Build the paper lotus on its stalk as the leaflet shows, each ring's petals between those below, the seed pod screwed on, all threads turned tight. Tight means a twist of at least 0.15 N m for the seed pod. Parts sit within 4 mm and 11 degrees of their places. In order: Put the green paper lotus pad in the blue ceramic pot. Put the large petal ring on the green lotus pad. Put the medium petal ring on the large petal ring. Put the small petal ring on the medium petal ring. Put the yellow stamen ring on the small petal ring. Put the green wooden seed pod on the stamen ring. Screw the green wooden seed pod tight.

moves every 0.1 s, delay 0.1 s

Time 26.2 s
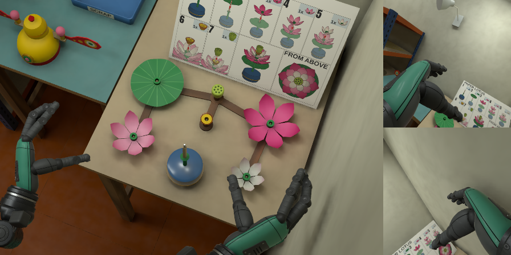C569 R529720313512521597593464497096t515488623i521606624m504606625r487607622l472604602e481762196 L439752345577521561550539423096t515512623i521394624m504394625r487393622l472396602e334746275

hold
Lm500502500
Li498500500m500519499r500511501l500502501
Li496500500m500544485r500542494l502524507
Li495500500m502555462r502563467l506554496
Lm502541456r503551448l507561468
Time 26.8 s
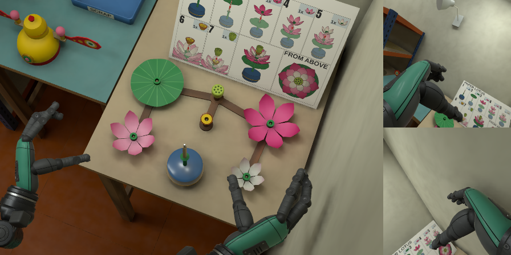C569 R529720313512521597593464497096t515488623i521606624m504606625r487607622l472604602e481762196 L439752345577521561550539423080t515512623i517394624m504439609r488438613l474423609e334746275

Li498500500m502517469r502523457l505538455
Ll501511465
Lm500501494l500500486
Li500501500m500500496r500499495l500499494
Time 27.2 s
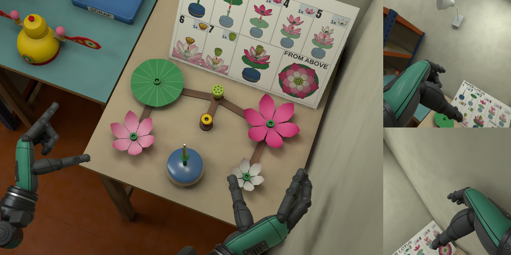C569 R529720313512521597593464497096t515488623i521606624m504606625r487607622l472604602e481762196 L439752345577521561550539423072t515512623i515395624m506456578r490461570l478462563e334746275

R492500502499498501500 Lt500494501i500506501
R480501504496495502500 Lt500489501i500511501
R466501507494491503500 Lt500488501i500514498
R455501510492488503500e512497501 Lt500489499i499514492
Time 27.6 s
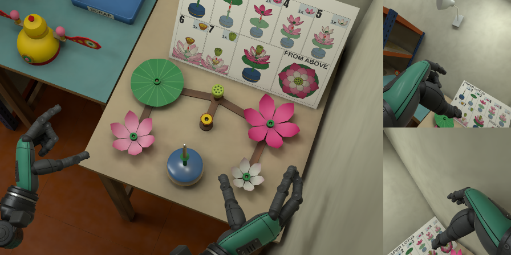C569 R521721315505526596594467505096t515488623i521606624m504606625r487607622l472604602e482762196 L439752345577521561550539423055t515502624i516407625m506456575r490460566l478461560e334746275

R449502512490486504500e513496505 Lt500489493i500514484
R447503513490485504500e510496510 Lt500488485i501511485
R448502513490485505500e507497515 Lt500490484i501510491
R449502512490486505500e505498518 Lt501491489i501509498
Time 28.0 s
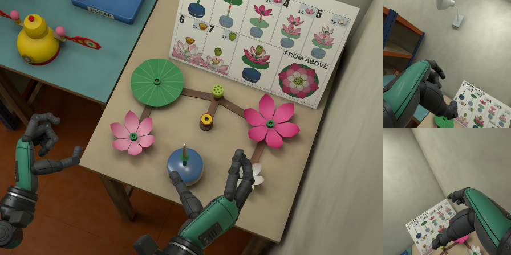C569 R501722319486537592593473524096t515488623i521606624m504606625r487607622l472604602e485761198 L439752345577521561550539423034t516488614i516423609m506456575r490460566l478461560e334746275

R456501510492488504500 Lt501488495i500505500
R467501508494490502500 Lt501493499i500501500
R481501505496494501500 Lt500496499i501506498m500500498r500500499l501500499
R492500501498497501500 Lt500502500i500502500m500500499r501500500
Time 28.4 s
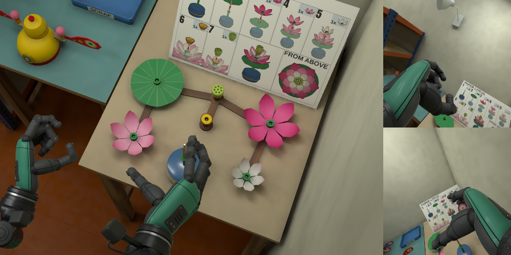C569 R484723323471545584589481541096t515488623i521606624m504606625r487607622l472604602e486760205 L439752345577521561550539423020t517477607i517429608m506456575r490460566l478461560e334746275

Lt500499500r501500500
Lt500499500i500500501m500500501r500500501
Lt500493498i501507497m500500499r499500498l500500499
Lt500498500i500500499m500500501r499500500l500500501
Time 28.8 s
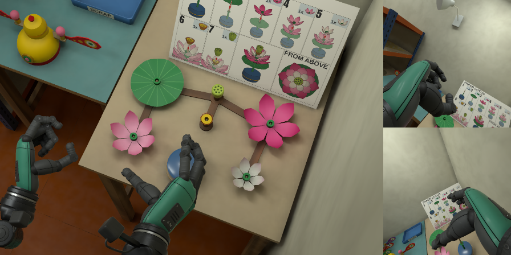C569 R483723323469546584589482542096t515488623i521606624m504606625r487607622l472604602e486760206 L439752345577521561550539423016t517475606i517433607m506456574r490460566l479461559e334746275

Li500498500l500500501 B500501499
Lm500500501r500500501l500500501 B500504492
B500509481
B500516467
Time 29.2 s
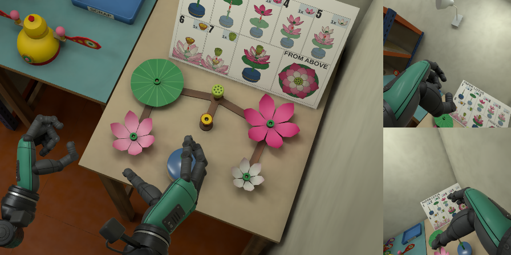C569 R484723322470545584589482541096t515488623i521606624m504606625r487607622l472604602e485760206 L440752345578521560549540422016t517475607i517431607m506456574r490460566l479461560e333746276

B500522455
B500527443
B500532434
B500536427
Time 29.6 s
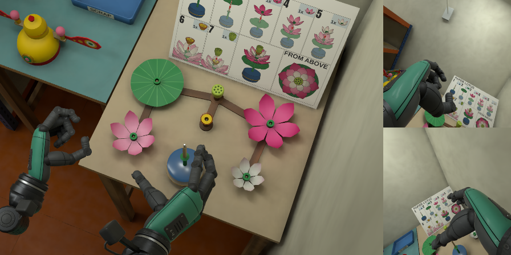C569 R489723319482546587594482528096t515488623i521606624m504606625r487607622l472604602e476760204 L449752348585521548538539416016t517475607i517431607m506456574r490460566l479461560e334746292

B501537423
B501538420
B501538420
B501537423
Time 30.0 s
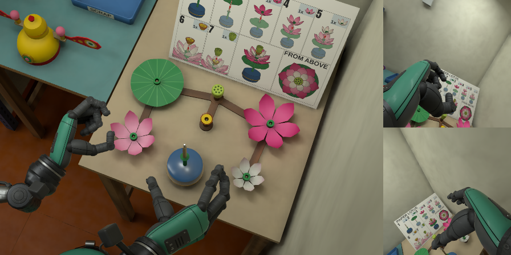C569 R496723313502546589598482507096t515488623i521606624m504606625r487607622l472604602e458760204 L463752350594521528518539410016t517475607i517431607m506456574r490460566l479461560e338746321

B501535429
B500531437
B500526447
B500520458
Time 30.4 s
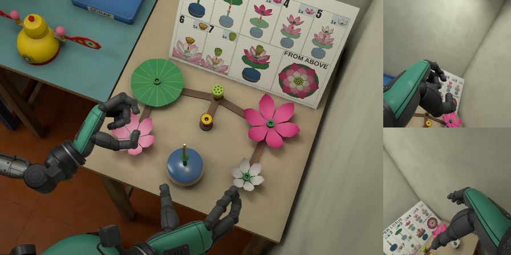C569 R501723307521546586597482486096t515488623i521606624m504606625r487607622l472604602e439760208 L477752350598521508499539408016t517475607i517431607m506456574r490460566l479461560e351746351

B500514470
R501500498 B499507484
hold
hold
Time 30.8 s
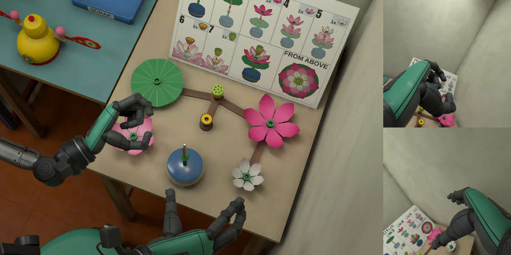C569 R503724305526546585596482480096t515488623i521606624m504606625r487607622l472604602e434760210 L481752349598521502494539408016t517475607i517431607m506456574r490460566l479461560e354746357

hold
hold
hold
hold
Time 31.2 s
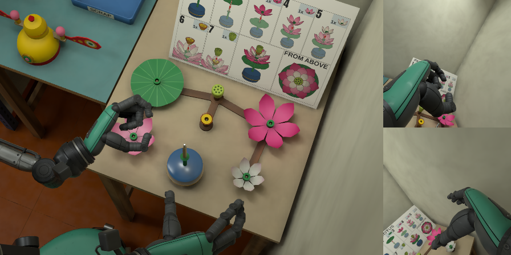C569 R503723304526546585596482480096t515488623i521606624m504606625r487607622l472604602e434760210 L481752348598521502494539408016t517475607i517431607m506456574r490460566l479461560e354746357

L501500500501501500500
L505500499502503500500
L510501498505505501500e504502502
L514502499507507502500e505503501
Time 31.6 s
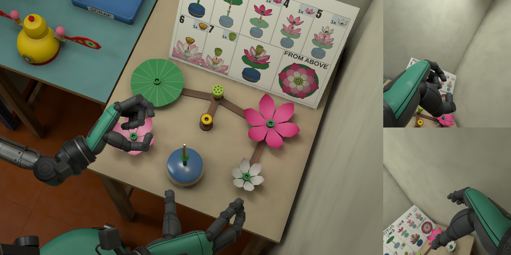C569 R503723304526546585596482480096t515488623i521606624m504606625r487607622l472604602e434760210 L482752348598521500491541409016t517475607i517431607m506456574r490460566l479461560e355746358

L518504499510509502500e507502503
L522505500512512503500e510502506
L525508500514514504500e511501508
L526511502515515506500e513502509
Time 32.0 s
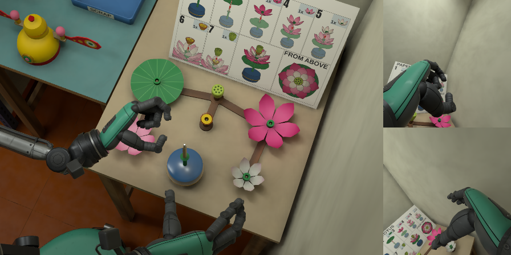C569 R503723304526546585596482480096t515488623i521606624m504606625r487607622l472604602e434760210 L490754348596525489477554419016t517475607i517431607m506456574r490460566l479461560e358747359

L526514505517516508500e514501510
L526518509518517510500e515501511
L524520515519517511500e516501511
L522522521519517513500e517500511
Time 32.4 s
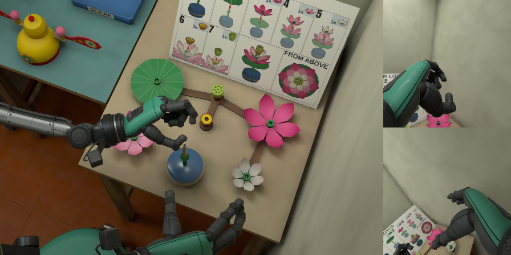C569 R503723304526546585596482480096t515488623i521606624m504606625r487607622l472604602e434760210 L502762350587542474451568446016t517475607i517431607m506456574r490460566l479461560e366748364

L518525527519516515500e518499512
L513525533519515517500e518497512
L507525539517514518500e518497512
L501523544515513519500e518497512
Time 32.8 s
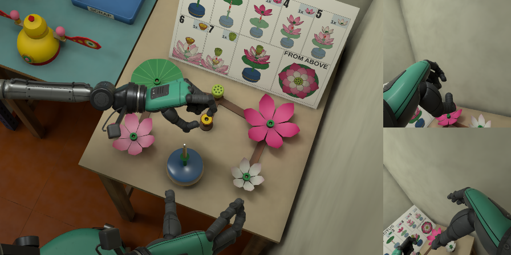C569 R503723304526546585596482480096t515488623i521606624m504606625r487607622l472604602e434760210 L508773363568567471427564477016t517475607i517431607m506456574r490460566l479461560e374748368

L495521548513512520500e518495513
L489517550511510521500e518494513
L483512549509509521500e517493512
L478509546506508520500e515493511
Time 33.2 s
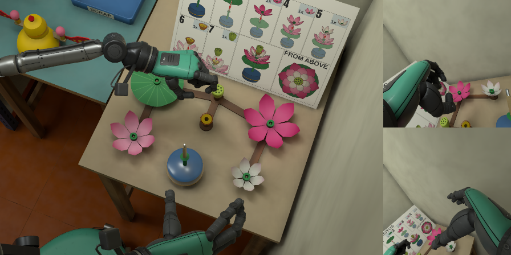C569 R503723304526546585596482480096t515488623i521606624m504606625r487607622l472604602e434760210 L504781380545585474411546497016t517475607i517431607m506456574r490460566l479461560e379746372

L474504542503508519500e515492511
L472501538502507518500e514492510
L471498533500506517500e513493509
L472496528499505515500e511493508
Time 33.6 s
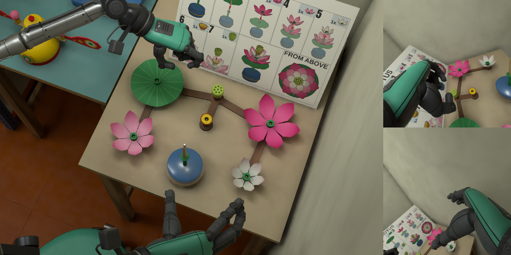C569 R503723304526546585596482480096t515488623i521606624m504606625r487607622l472604602e434760210 L491783399516595474402520510016t517475607i517431607m506456574r490460566l479461560e386743376

L473494522497505513500e510494508
L476493518497504511500e508494507
L479494513497504509500e507495505
L483494509497503507500e506495504
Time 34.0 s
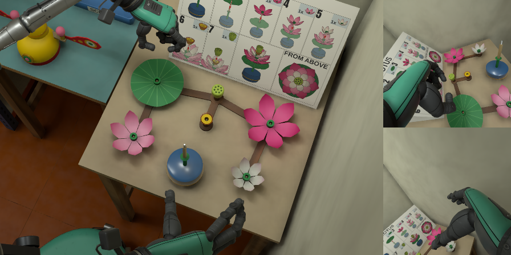C569 R503724304526546585596482480096t515488623i521606624m504606625r487607622l472604602e434760210 L481781406501595470401506515016t517475607i517431607m506456574r490460566l479461560e389741379

L487496506498502505500e504497503
L492498504499501504500e503498502
hold
hold
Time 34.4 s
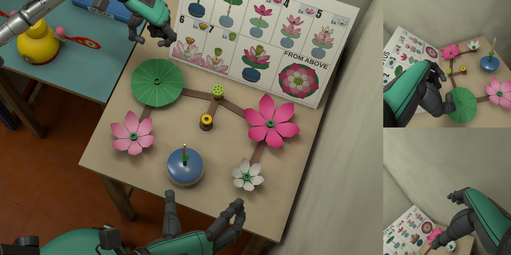C569 R503723304526546585596482480096t515488623i521606624m504606625r487607622l472604602e434760210 L476779408494594467402500517016t517475607i517431607m506456574r490460566l479461560e391740380

hold
hold
hold
L500499499
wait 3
R500502500e505501496 L501502500
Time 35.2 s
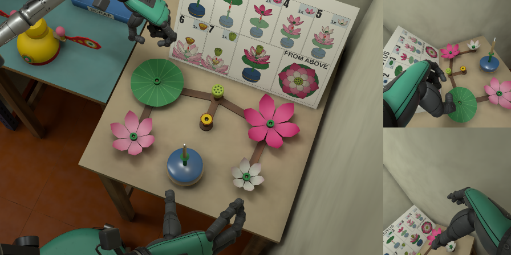C569 R503723304526546585596482480096t515488623i521606624m504606625r487607622l472604602e434760210 L476779408494594467402500517016t517475607i517431607m506456574r490460566l479461560e391740380

R500508500e506505494 L501508500e501509500
R500516500e504514496 L500515500e501517499
R500521500e501521499 L500521500e501522499
R500526500e499524499 L500526500e501525499
